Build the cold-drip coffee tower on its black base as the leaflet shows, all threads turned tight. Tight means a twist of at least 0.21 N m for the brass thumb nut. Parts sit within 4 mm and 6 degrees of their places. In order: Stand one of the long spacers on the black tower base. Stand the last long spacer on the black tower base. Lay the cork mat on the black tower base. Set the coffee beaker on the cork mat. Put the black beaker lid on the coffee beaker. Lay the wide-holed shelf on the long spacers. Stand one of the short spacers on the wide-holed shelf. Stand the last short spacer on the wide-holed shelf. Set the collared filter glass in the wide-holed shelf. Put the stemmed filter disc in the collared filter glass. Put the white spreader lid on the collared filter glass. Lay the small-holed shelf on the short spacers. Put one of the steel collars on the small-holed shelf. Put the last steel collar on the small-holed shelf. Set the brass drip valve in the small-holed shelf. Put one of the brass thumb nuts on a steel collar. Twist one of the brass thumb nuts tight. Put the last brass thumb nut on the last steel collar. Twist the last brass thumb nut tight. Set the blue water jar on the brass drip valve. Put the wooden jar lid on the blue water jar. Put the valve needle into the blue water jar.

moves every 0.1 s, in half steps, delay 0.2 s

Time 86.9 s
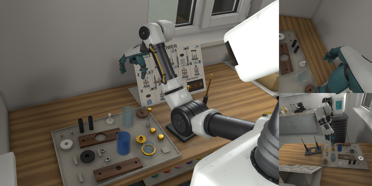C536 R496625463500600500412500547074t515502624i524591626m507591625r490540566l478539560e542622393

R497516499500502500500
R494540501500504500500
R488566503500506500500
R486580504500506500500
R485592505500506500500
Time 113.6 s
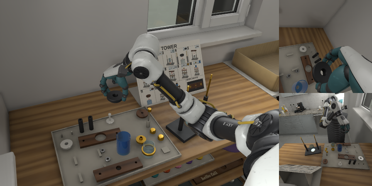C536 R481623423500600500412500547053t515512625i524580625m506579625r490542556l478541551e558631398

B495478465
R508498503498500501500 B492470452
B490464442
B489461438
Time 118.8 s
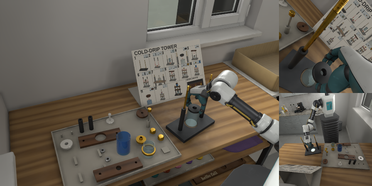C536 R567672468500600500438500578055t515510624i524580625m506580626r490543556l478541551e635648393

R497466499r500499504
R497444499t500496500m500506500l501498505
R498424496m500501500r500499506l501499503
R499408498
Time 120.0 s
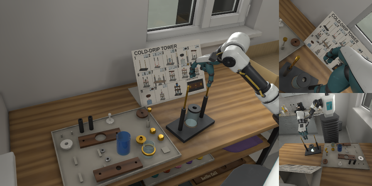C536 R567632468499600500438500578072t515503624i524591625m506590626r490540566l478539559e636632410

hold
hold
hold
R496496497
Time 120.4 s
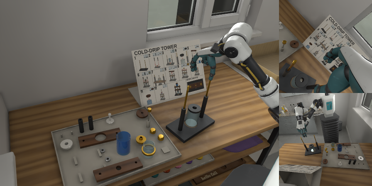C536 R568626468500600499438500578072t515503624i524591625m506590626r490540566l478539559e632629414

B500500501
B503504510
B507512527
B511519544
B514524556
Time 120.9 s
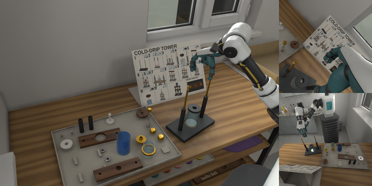C536 R566626468500600500437500578072t515503624i524591625m506590626r490540566l478539559e630630414

B516527562
B515527560
B513522551
B509516537
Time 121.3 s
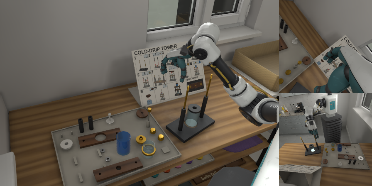C536 R531625460500600500426500567072t515503624i524591625m506590626r490540566l478539559e602630417

B504508518
hold
hold
hold
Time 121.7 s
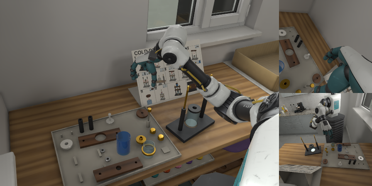C536 R506626451501600500419501558072t515503624i524591625m506590626r490540566l478539559e585629417

hold
hold
hold
R501496497
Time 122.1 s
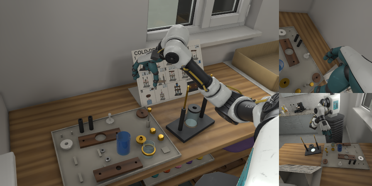C536 R508626451500600499419500558072t515503624i524591625m506590626r490540566l478539559e584630417

hold
hold
hold
R484512494500506500500
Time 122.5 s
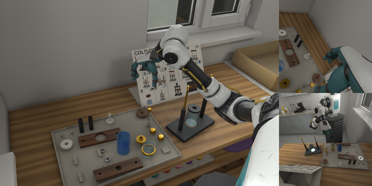C536 R507626451500600500419500558072t515503624i524591625m506590626r490540566l478539559e584630417

R467532491500510500500
R448554485500516500500
R439566483502520499500
R431574480502524499500
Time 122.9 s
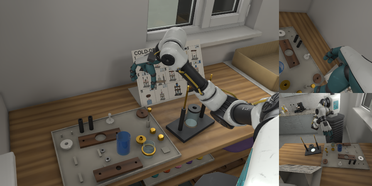C536 R505629451500600499421500561072t515503624i524591625m506590626r490540566l478539559e578634413

R429578481502524499500
R429580481502524499500
R430580483502526499500
R430578483502526499500
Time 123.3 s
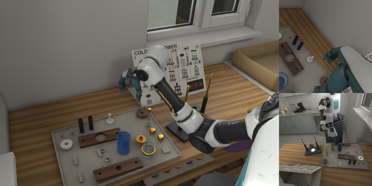C536 R492643448500600499431500572072t515503624i524591625m506590626r490540566l478539559e558646395

R427578482502526499500
R427580482503524501500
R430582483503524501500
R435584484503526501500
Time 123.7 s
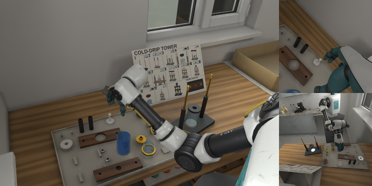C536 R478659445501600499444501583072t515503624i524591625m506590626r490540566l478539559e545648380

R439586485501526502500
R455586488501522502500
R472578491501516502500
R488566497501510502500
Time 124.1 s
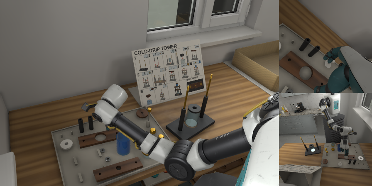C536 R465676442501600499458501591072t515503624i524591625m506590626r490540566l478539559e537646372

R496548497
R501524497
R501508497
hold
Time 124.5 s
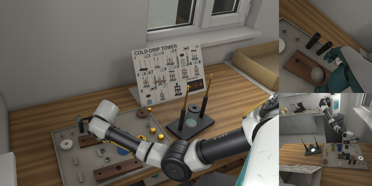C536 R461688441500600499465501594072t515503624i524591625m506590626r490540566l478539559e535645371

hold
hold
R502498499
R502502499502500499500
R502506499
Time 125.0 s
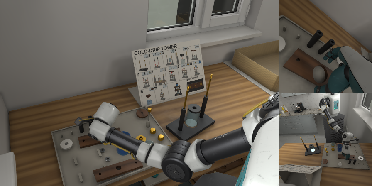C536 R461691441500600500465500594072t515503624i524591625m506590626r490540566l478539559e535645370

R501508497
R501508497
R501508497
R502508499
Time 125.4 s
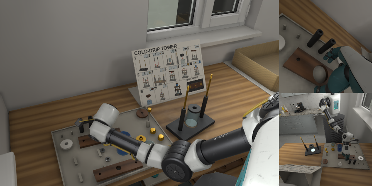C536 R461692441500600500465500594072t515503624i524591625m506590626r490540566l478539559e535646371

R502508499
R501506497
R501502497
hold
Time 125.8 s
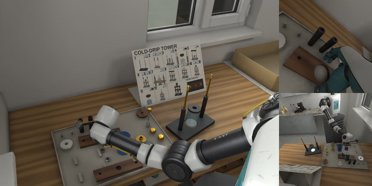C536 R461695441500600500465500594072t515503624i524591625m506590626r490540566l478539559e535646371

R501496497
Rt500512500i500488500m500488500
hold
Rt500511500i500489500m500489500
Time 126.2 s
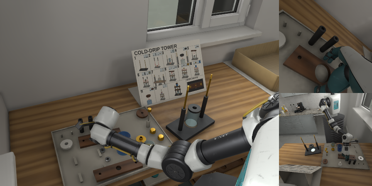C536 R461695441500600500465500594071t515504624i524590625m506590626r490540566l478539559e535646371

Rt500502500i499501500m500500499
Rt501513499i499497500m500496498r500500497l501500498
Rt502524496i499492499m500491497
Rt502524496i499489499m500489498r500500497l501501497
Rt501526495i499485498m500485497r500500497
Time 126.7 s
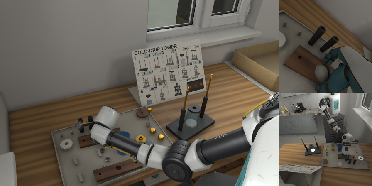C536 R461695441500600500465500594056t515511625i524582626m506582625r490540565l478539559e535646371

Ri499484498m500484497r500500497l500500498
Rr500500497l500500498
Ri499486498m499486497r500500497l500500498
R501492497
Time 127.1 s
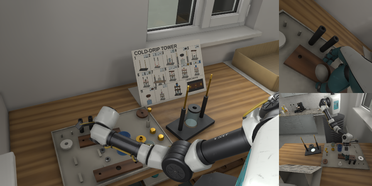C536 R461696441500600500465500594054t515512624i524582625m507582625r490540561l479540555e535646371

R501478497t502527495r500501497l500501498
R503458496
R511434499500494500500
R521414503500486500500r500501499l500501499
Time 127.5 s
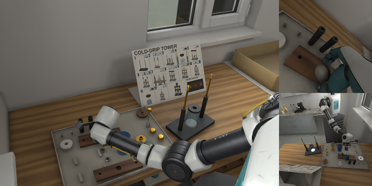C536 R461694441500600500465500594054t515512624i524581625m506581625r490540558l478540553e535646370

R540402505500480500500
R554400507500476500500
R564400509499476498500r499501499
R567402510499476498500
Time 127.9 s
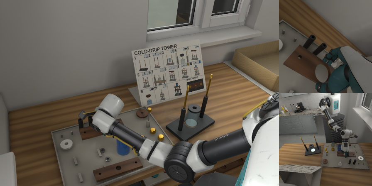C536 R465680442500600500458500591054t515512624i524581625m506581625r490542557l478542551e538647371

R570402511499474498500
R570404511500474500500
R570402511500474500500
R570404511500476500500
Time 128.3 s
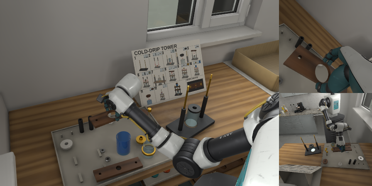C536 R478662444500600500444500583054t515512624i524581625m506581625r490542556l478542551e546650378

R570404511499476498500
R570404511497476499500
R567406510497476499500
R562412510498478501500
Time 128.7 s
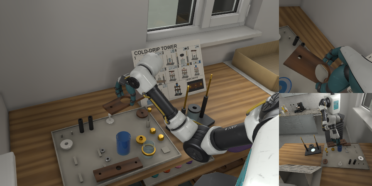C536 R490646447500600501432499574054t515512624i524581625m506581625r490542556l478542551e557647393

R552426506500482500500
R539442503500486500500
R521466501
hold
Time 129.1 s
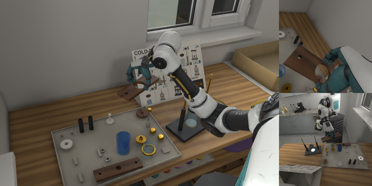C536 R503628449500600501421499561054t515512624i524581625m506581625r490542556l478542551e574636411

R499496498
R499496498
hold
B499498495
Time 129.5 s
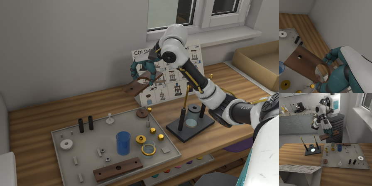C536 R506624449500600501419500558054t515512624i524581625m506581625r490542556l478542551e579632415

B495492482
B490485465
R509496500498500501500 B485479450
B482475441
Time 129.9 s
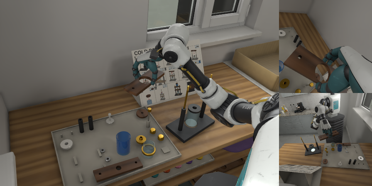C536 R510624451500600501420500560054t515512624i524581625m506581625r490542556l478542551e584631416

B481474439
B483476444
B487481455
B492489472
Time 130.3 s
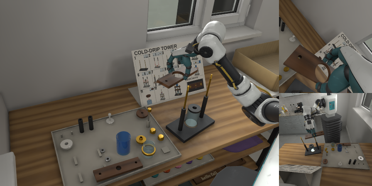C536 R542624462500600500429500571054t515512624i524581625m506581625r490542556l478542551e614630417

hold
Rt501527495r500501500
hold
hold
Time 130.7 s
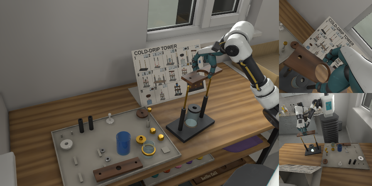C536 R567624466499600500438500578054t515512624i524581625m506581625r490542556l478542551e627632414

hold
hold
hold
hold
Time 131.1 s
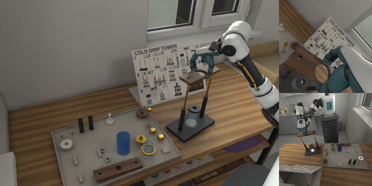C536 R566624467500600500438500578054t514512624i524581625m506581625r490543556l478542551e627631414

hold
hold
hold
R504508498
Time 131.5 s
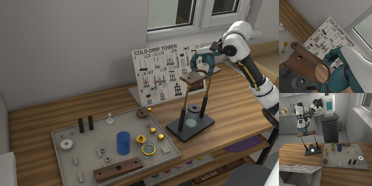C536 R566624467500600500438500578054t514512624i524581625m506581625r490543556l478542551e627631414

R506518499502500499500
R506522499
R502518499502502499500
hold
